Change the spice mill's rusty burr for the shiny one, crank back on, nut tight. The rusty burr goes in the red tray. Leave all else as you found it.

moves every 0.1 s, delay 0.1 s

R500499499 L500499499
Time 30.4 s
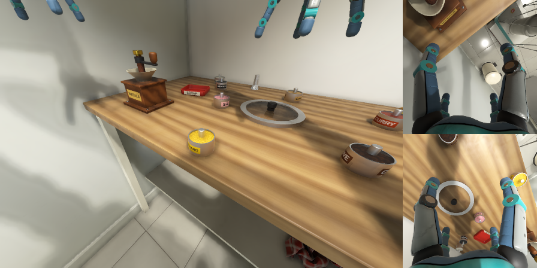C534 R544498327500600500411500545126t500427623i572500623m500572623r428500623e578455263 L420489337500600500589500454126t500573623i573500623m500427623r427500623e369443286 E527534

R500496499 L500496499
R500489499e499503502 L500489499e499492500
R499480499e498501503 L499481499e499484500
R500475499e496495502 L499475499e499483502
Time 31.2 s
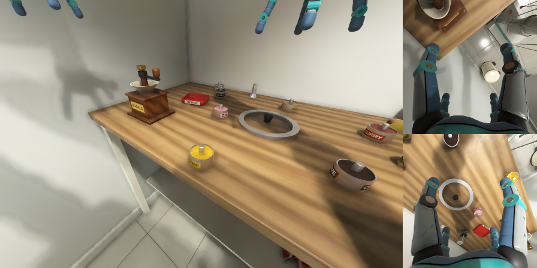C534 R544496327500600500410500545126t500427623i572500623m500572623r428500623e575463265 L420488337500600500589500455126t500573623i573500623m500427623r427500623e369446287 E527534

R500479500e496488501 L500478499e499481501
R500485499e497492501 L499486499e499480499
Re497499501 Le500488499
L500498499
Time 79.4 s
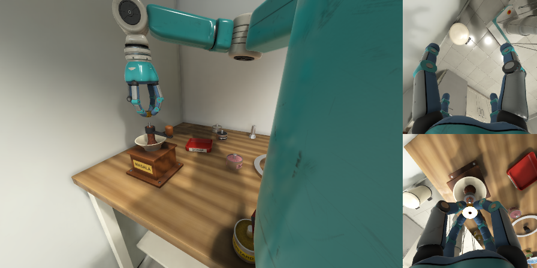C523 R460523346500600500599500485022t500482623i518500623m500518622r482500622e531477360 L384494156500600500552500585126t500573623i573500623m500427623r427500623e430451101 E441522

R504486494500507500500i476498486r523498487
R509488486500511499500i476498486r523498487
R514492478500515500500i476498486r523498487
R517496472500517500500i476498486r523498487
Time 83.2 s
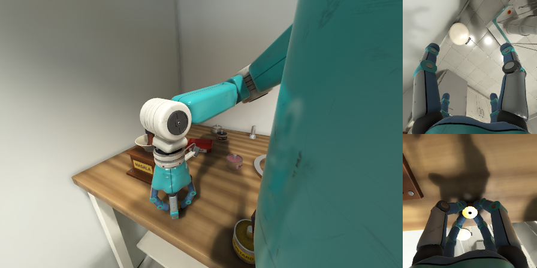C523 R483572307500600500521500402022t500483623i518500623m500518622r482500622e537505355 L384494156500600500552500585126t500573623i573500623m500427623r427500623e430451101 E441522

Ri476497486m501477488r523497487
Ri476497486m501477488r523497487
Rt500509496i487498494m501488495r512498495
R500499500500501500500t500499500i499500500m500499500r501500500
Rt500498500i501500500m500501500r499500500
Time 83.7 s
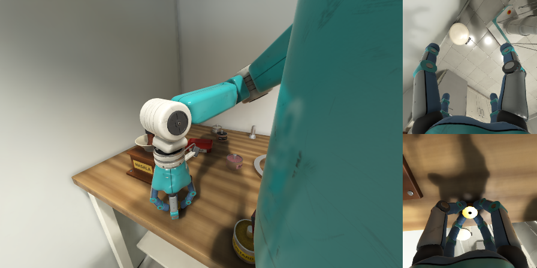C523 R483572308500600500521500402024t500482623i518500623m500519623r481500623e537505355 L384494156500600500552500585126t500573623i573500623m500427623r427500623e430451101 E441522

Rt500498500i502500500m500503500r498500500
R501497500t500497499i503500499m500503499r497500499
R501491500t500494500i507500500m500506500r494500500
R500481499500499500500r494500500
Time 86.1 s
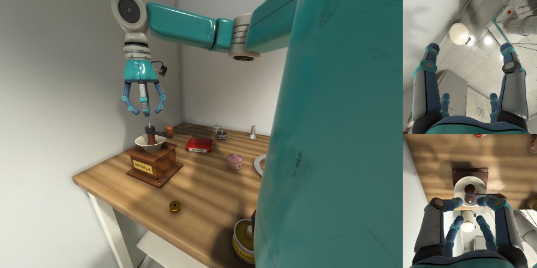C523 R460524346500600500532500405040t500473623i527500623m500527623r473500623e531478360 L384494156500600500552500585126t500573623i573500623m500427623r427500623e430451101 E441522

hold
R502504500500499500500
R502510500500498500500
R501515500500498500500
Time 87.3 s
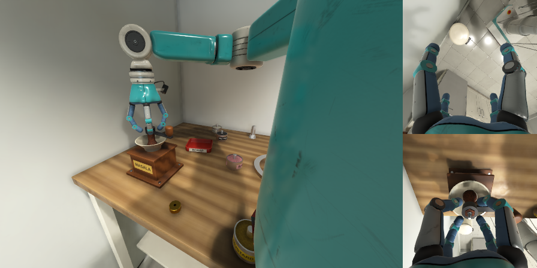C523 R460537346500600500536500407040t500473623i527500623m500527623r473500623e532484360 L384494156500600500552500585126t500573623i573500623m500427623r427500623e430451101 E441522

Rt500504500i496500500m500496500r503500500
Ri495500500m500495500r504500500
Rt500504500i495500500m500495500
Rt500504500i495500500m500495500r504500500
Rt500504500i495500500m500495500r504500500
Rt500504500i495500500m500495500r504500500
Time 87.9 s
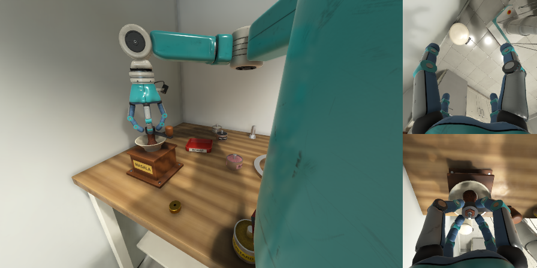C523 R460537346500600500536500407029t500479623i521500623m500521623r477500623e532484360 L384494156500600500552500585126t500573623i573500623m500427623r427500623e430451101 E441522

Rt500504500i495500500m500495500r504500500
Rt500504500i494500500m500499500r504500500
Rt500499500i499500499r504500500
R501499500t500505498i492500496m500491496r507500497
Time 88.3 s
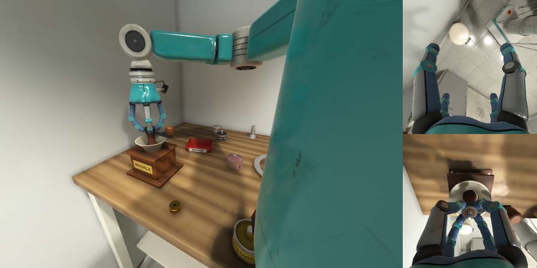C523 R460537346500600500536500407024t500481624i518500624m500519624r481500623e532484360 L384494156500600500552500585126t500573623i573500623m500427623r427500623e430451101 E441522

Rt500514493i479500488m500477488r519500490
Rt500523486i468500478m500467478r530500480
Rt500524485i467500476m500466476r531500478
Rm500467476
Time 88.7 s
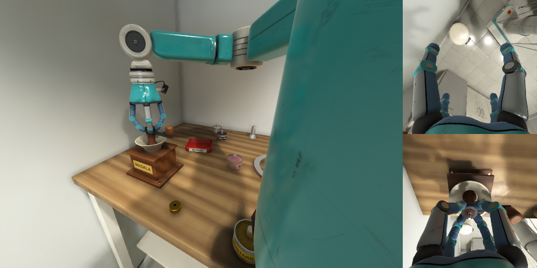C523 R460537346500600500536500407020t500483622i516500623m500517623r483500622e532484360 L384494156500600500552500585126t500573623i573500623m500427623r427500623e430451101 E441522

Rt500522486
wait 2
R500495500
R500491499
R501489499
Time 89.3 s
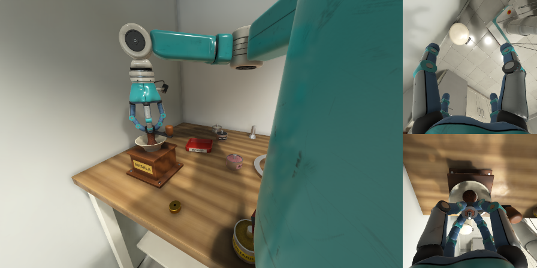C523 R460536346500600500536500407020t500483622i516500623m500517623r483500622e532483360 L384494156500600500552500585126t500573623i573500623m500427623r427500623e430451101 E441522

R501488500
R501485500
R502480499
R511476496
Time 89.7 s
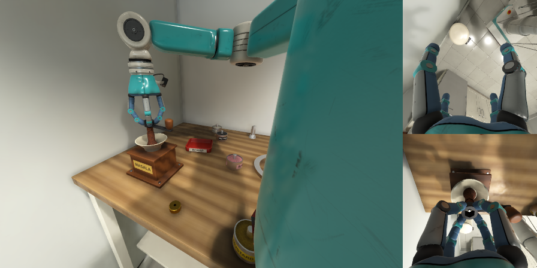C523 R460530346500600500536500407020t500483622i516500623m500517623r483500622e532480360 L384494156500600500552500585126t500573623i573500623m500427623r427500623e430451101 E441522

R523475493
R538485490
R548498487e543484500
R550513487
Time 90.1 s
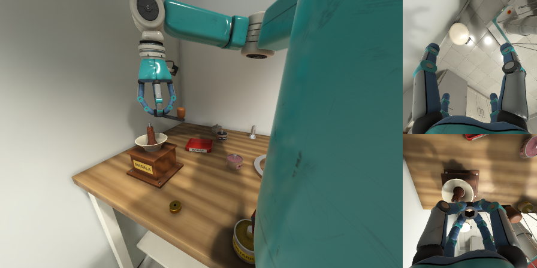C523 R475524342499600500536500407020t500483622i516500623m500517623r483500622e545474360 L384494156500600500552500585126t500573623i573500623m500427623r427500623e430451101 E441522

R546524488500500499500
R540533489
R536539490
R533542491
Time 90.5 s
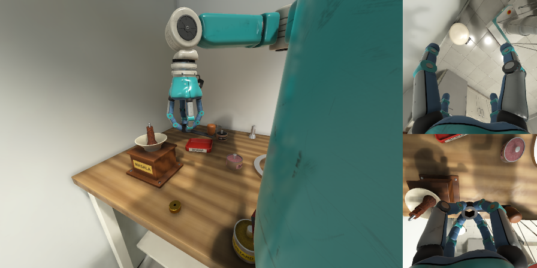C523 R495540337500600500536500407020t500483622i516500623m500517623r483500622e561472358 L384494156500600500552500585126t500573623i573500623m500427623r427500623e430451101 E441522

R530542492
R524539494
R518536496
R512532497
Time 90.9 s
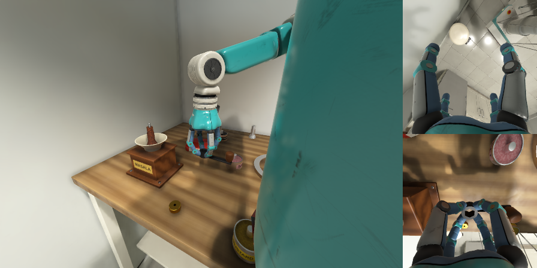C523 R503555335500600500536500407020t500483622i516500623m500517623r483500622e567475357 L384494156500600500552500585126t500573623i573500623m500427623r427500623e430451101 E441522

R508529498
R504527498
R502524499
R501518500
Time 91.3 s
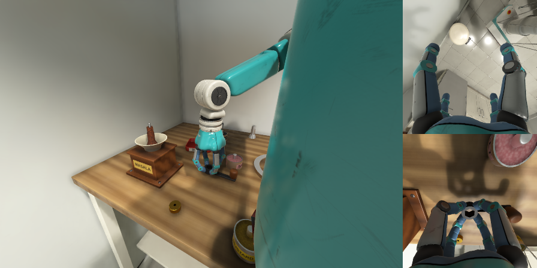C523 R505568334500600500536500407020t500483622i516500623m500517623r483500622e567483357 L384494156500600500552500585126t500573623i573500623m500427623r427500623e430451101 E441522

R501511500
R500504500
hold
hold
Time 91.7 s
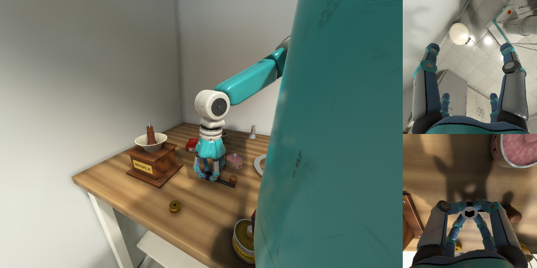C523 R506571334500600500536500407020t500483622i516500623m500517623r483500622e566485357 L384494156500600500552500585126t500573623i573500623m500427623r427500623e430451101 E441522

R501499500
R501501500
R501502500
R500503499
R500504500
R500504500
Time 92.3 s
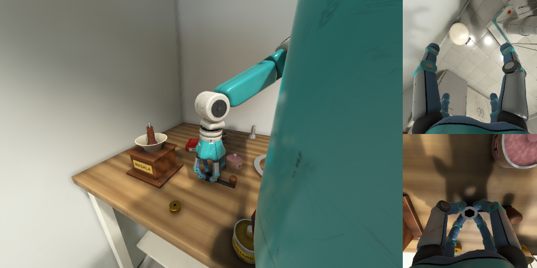C523 R505573334500600500536500407020t500483622i516500622m500517623r483500622e566486357 L384494156500600500552500585126t500573623i573500623m500427623r427500623e430451101 E441522

R500499500
hold
hold
R501499500
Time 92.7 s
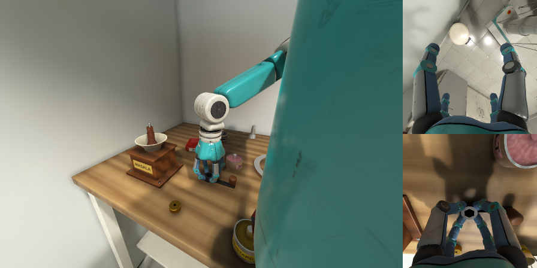C523 R505573334500600500536500407020t500483622i516500622m500516622r483500622e566486357 L384494156500600500552500585126t500573623i573500623m500427623r427500623e430451101 E441522

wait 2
Rt500521487i470500479m501469479r529500480
Rt500511495i484500492m500484492r516500492
Rt500499500i499500500m500499500r500500501
Rt500498500i501500500m500501500r499500500
Rt500497500i502500500m500502500r498500500
R500494500t500497499i503500499m500503499r497500499
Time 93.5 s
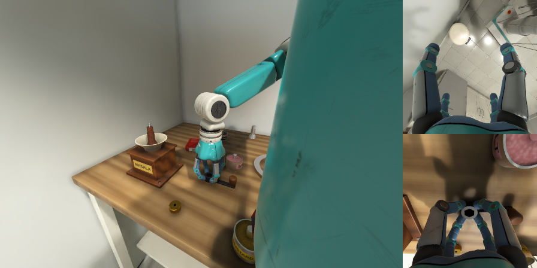C523 R506572334500600500536500407025t500480623i518500623m500519623r480500623e566486357 L384494156500600500552500585126t500573623i573500623m500427623r427500623e430451101 E441522

R500487500i503500499m500503499r497500499
R500475499500503500500m500503500
R499464499500507500500t500499500i504500500m500503500r498500500
R493456502500513501500t500498501i503500501m500503501r498500501
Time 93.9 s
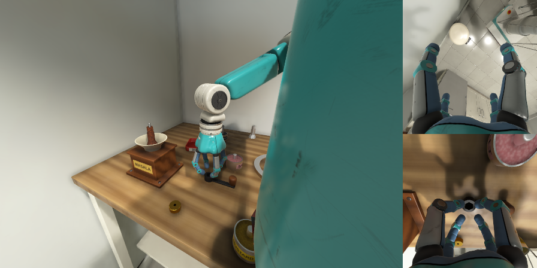C523 R505561334500600500529500404031t500478622i522500622m500522623r478500622e568480357 L384494156500600500552500585126t500573623i573500623m500427623r427500623e430451101 E441522

R486452504500517501500i503500501
R478452505500518500500
R473454506500517500500
R471455507500517500500
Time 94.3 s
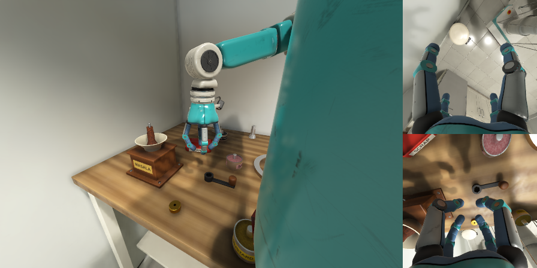C523 R495541337500600500503500400034t500476623i524500623m500524623r476500623e565473357 L384494156500600500552500585126t500573623i573500623m500427623r427500623e430451101 E441522

R470456508500518500500
R468459509499519500500
R464464509499519500500
R459474510500518500500
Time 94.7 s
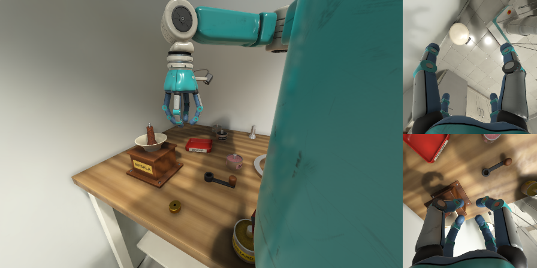C523 R483526340500600500479500402034t500476623i524500623m500524623r476500623e553473360 L384494156500600500552500585126t500573623i573500623m500427623r427500623e430451101 E441522

R455483512500518500500
R457493512500516500500
R462501510501513500500
R473512507501509501500
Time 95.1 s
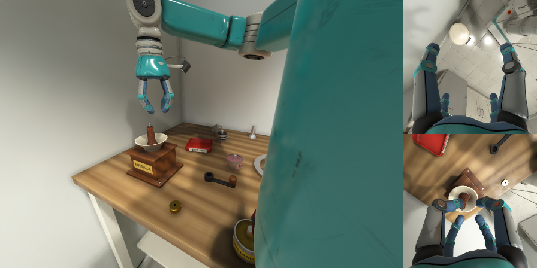C523 R464522345501600500456500410034t500476623i524500623m500524623r476500623e535478360 L384494156500600500552500585126t500573623i573500623m500427623r427500623e430451101 E441522

R485520504500506501500e487510498
R494525502e495508499
R499527501e501509500
R501527499e503513500
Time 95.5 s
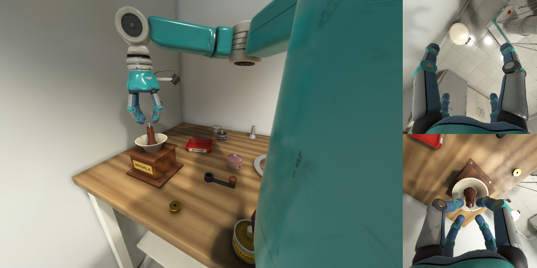C523 R460533346500600500451500413034t500476623i524500623m500524623r476500623e531481360 L384493156500600500552500585126t500573623i573500623m500427623r427500623e430451101 E441522

R501524499
R501517500
R501510500
R501504499
